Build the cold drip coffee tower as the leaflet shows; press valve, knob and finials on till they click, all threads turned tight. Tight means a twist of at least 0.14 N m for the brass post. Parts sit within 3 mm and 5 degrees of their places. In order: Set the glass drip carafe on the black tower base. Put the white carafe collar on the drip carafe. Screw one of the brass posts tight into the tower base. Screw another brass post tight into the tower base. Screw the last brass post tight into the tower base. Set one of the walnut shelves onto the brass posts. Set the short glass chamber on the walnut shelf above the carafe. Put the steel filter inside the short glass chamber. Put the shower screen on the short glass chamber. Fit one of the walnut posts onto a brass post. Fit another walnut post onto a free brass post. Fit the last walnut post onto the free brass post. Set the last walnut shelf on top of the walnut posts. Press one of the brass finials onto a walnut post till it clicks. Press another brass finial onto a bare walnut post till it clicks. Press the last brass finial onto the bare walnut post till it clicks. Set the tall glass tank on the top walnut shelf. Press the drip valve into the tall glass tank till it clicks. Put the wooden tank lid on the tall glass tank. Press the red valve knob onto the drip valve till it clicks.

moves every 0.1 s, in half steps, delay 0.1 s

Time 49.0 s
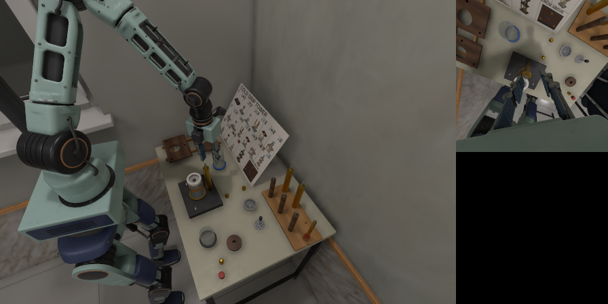C548 R482657384500600500596500473043e423524392

R586496479500390500500
R586498479501388498500
R588500480501386498500
R588502480501386498500
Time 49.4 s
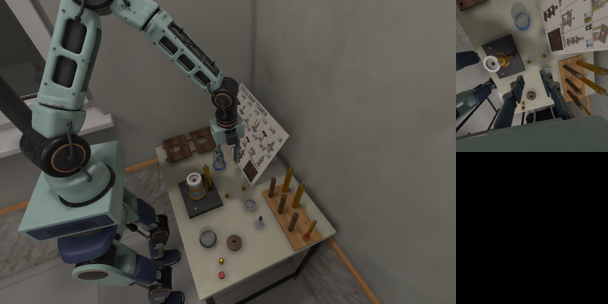C548 R501656380499600500584500554043e439526384

R586502481501386498500e565524466
R588502480501386498500
R586504479501386498500
R586506479501388498500
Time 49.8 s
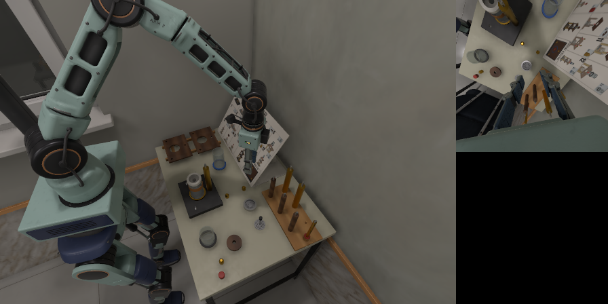C548 R520656376499600500514500599043e454532375

R586506479501386498500
R586508481501388498500
R586508481501388498500
R586508481501386498500e554556459
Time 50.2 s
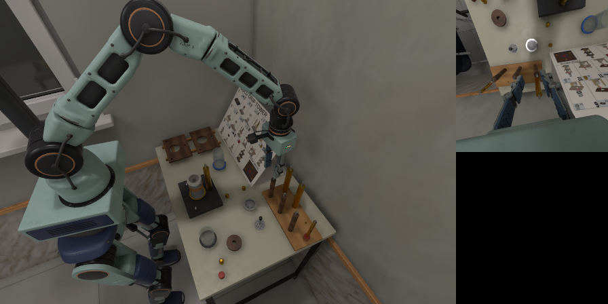C548 R539658371499600500434499575043e467542364

R584510481501390498500e551562462
R581512482501392498500e550570461
R571512484501406498500
R553510487501432498500
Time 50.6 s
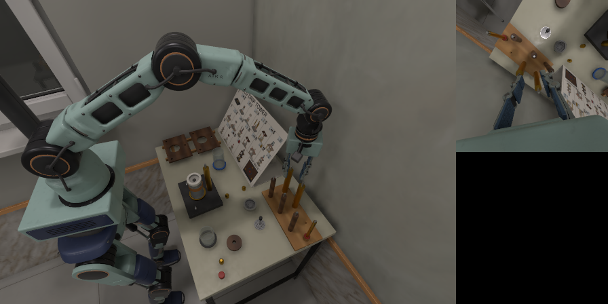C548 R555660367499600499401499511043e476554358

R533506494501456498500
R513504497
R502500501501496498500
hold
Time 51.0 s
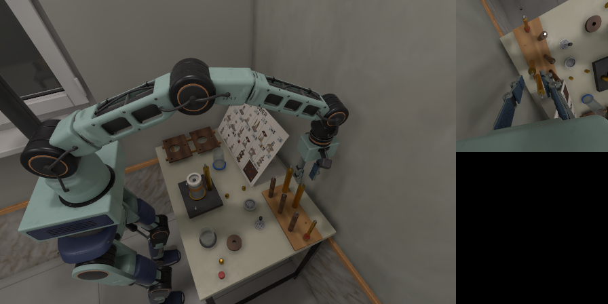C548 R562662365499600500403499476043e481563354

hold
hold
R502520501
R502542501
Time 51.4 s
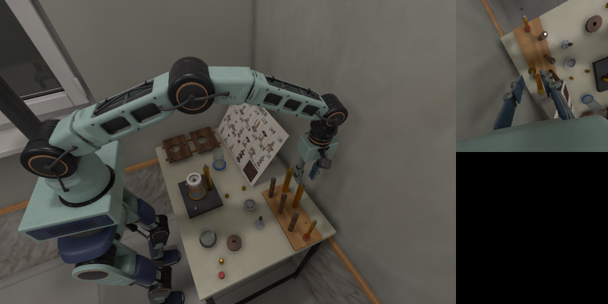C548 R562661365499600500403499476043e480563354

R500560500
R500564500
R500556500
R500542500
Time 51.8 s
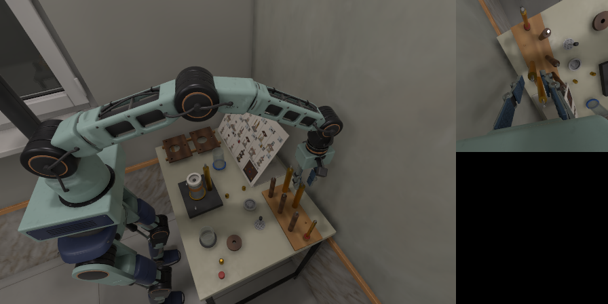C548 R562674366499600500403499476043e483571355

R500522500
hold
hold
R500500500501500498460
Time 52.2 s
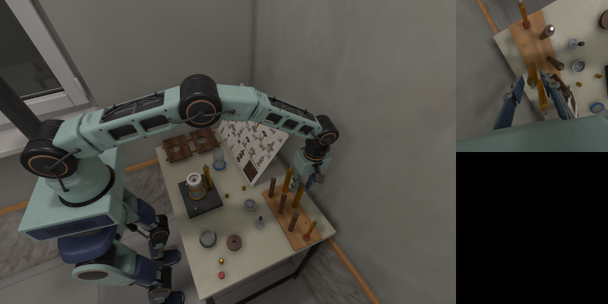C548 R562678365499600500403499476043e483572355

R500500500500500500460
R500500500500500500460
hold
hold
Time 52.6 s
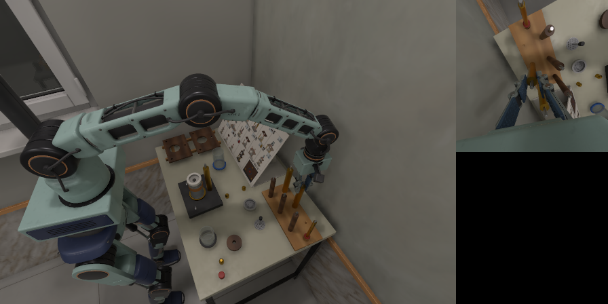C548 R562678365500600500403500476024e483572355

hold
R500498500
R500484500
R500464500
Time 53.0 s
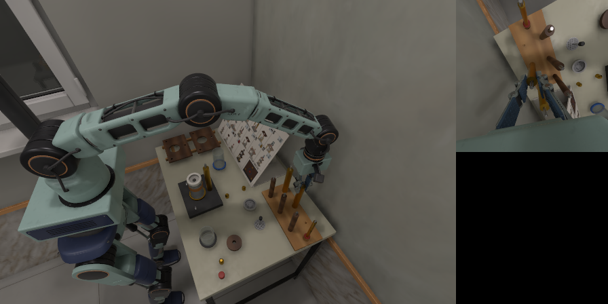C548 R562678365500600500403500476024e483572355

R500438500
R500420500
R500406500
R500404500
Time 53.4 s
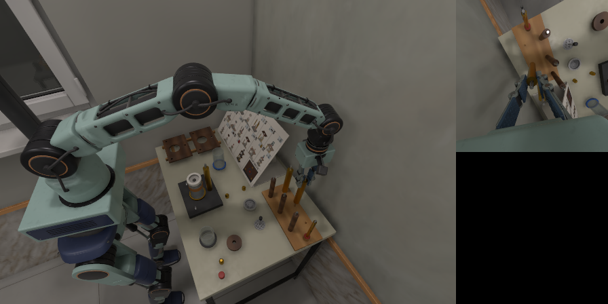C548 R562664365500600500403500476024e480562354

R500406500
R498418499
R500438500
R500458500
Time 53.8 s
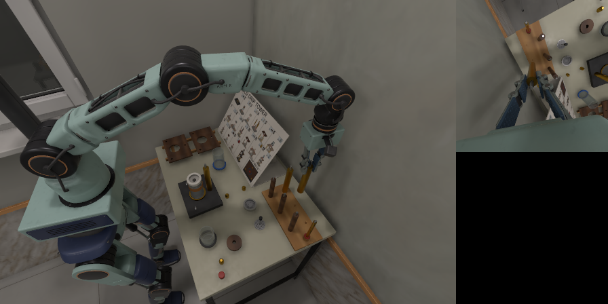C548 R562647365500600500403500476024e478556353

R500480500
hold
hold
hold
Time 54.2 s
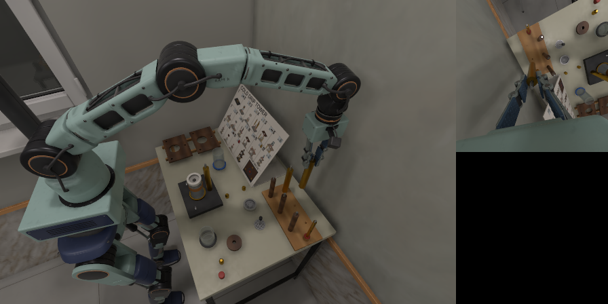C548 R562641366500600500403500476024e477554353

B499500500
B491498500
B480496500
B475495500
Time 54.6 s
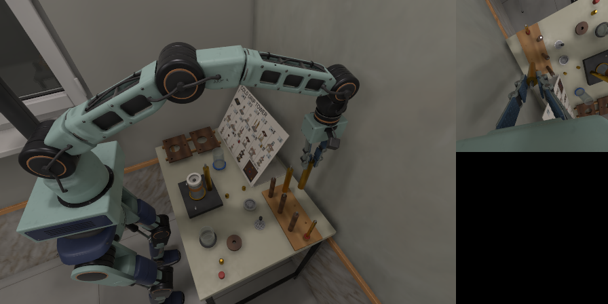C548 R561642365499600500403499476024e476555353

B482497500
hold
hold
hold
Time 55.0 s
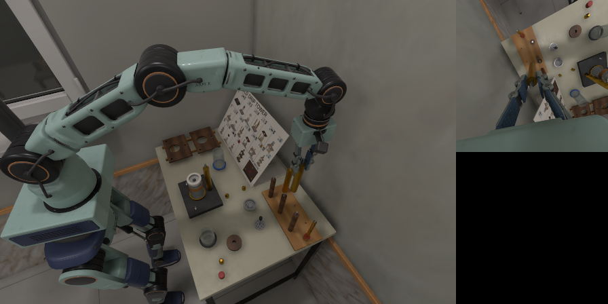C548 R554642362500600500403500476024e469554350

hold
hold
hold
R496484509500490500500
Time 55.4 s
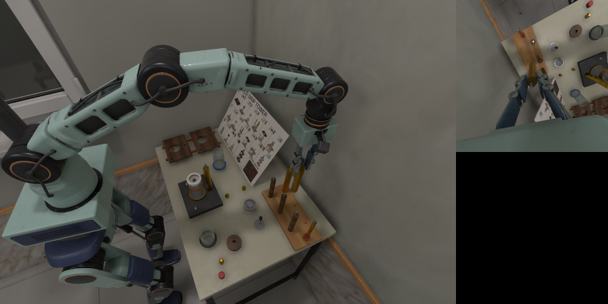C548 R555641362500600500403500476024e469554350

R486472521500480500500
R472470544500468500500
R455480569500456500500
R435494588500444500500
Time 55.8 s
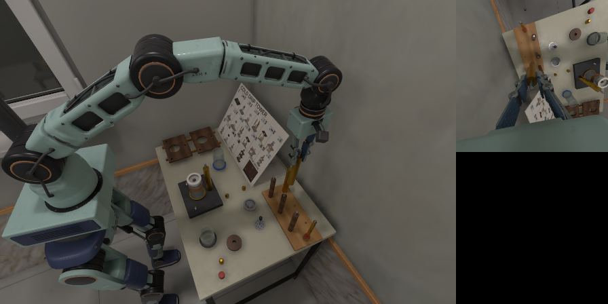C548 R549636371500600500411500454024e465547353

R421506597500436500500
R410514598500432500500
R401522592499432502500
R392530581499430502500
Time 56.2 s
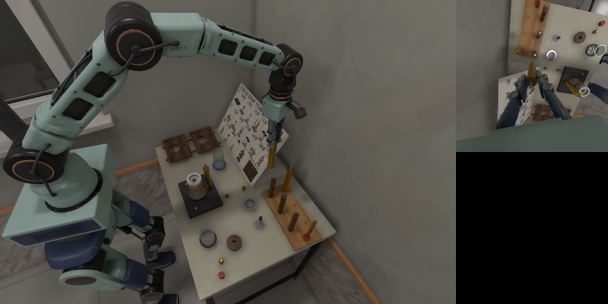C548 R533639390501600500439500420024e458539357

R386534569499430502500
R382536554499432502500
R380538539499432502500
R376542523499432502500
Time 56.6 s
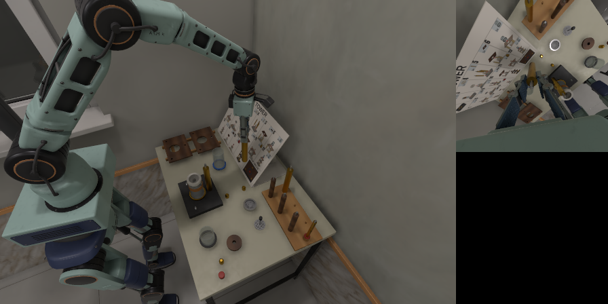C548 R505648404501600499494499400024e447528360

R371544511499430502500
R373542495499432502500e466472495
R374542483499432502500e469476494
R375542471499432502500e475480493
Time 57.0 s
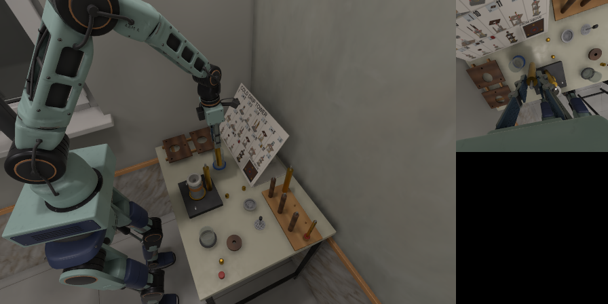C548 R480657405502600500540499408024e441523360

R380542462499434502500e484484490
R391540459499438504500e498494483
R405534460497446503500e502500486
R430526467499458502500e501500496
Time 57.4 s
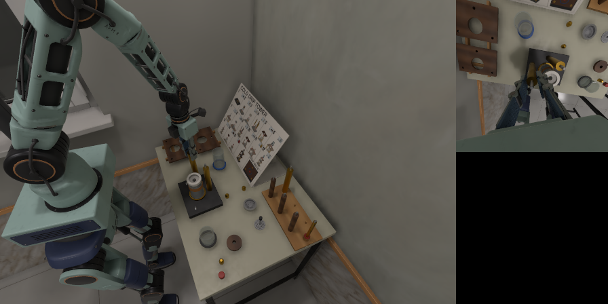C548 R455666397501600500578499438024e437519358

R454518478499472502500e502500501
R478510488499488502500e504504499
Re502504499
R500498500500500500500
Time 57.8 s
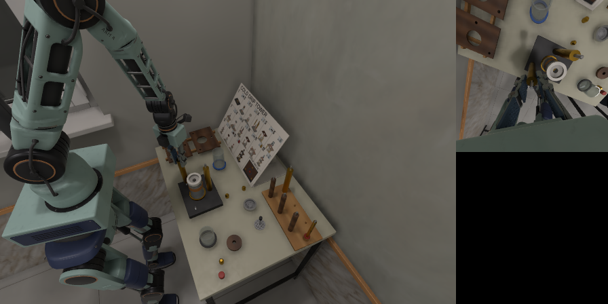C548 R446669393500600500588500453024e437519357

hold
hold
hold
R498508499
R497516497
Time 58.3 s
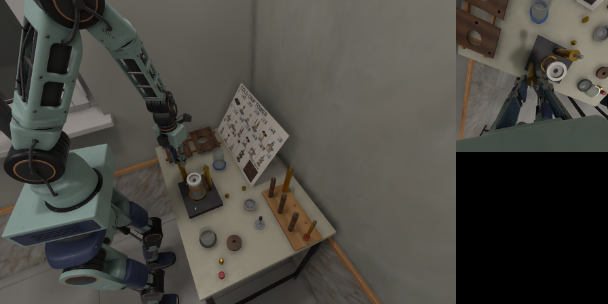C548 R446669393500600500588500453024e437519357

R499516498
R500514500
R502514501
R504512499499500502500
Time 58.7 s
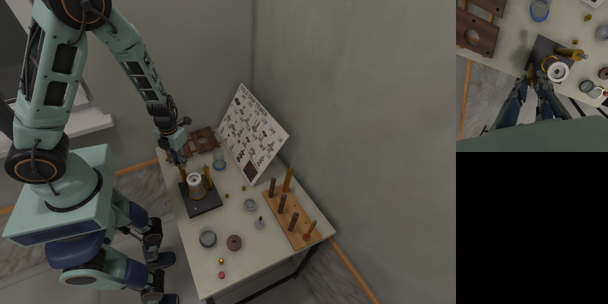C548 R446673393500600500588500453024e439522361

R502506501
hold
hold
R500502500500530500500
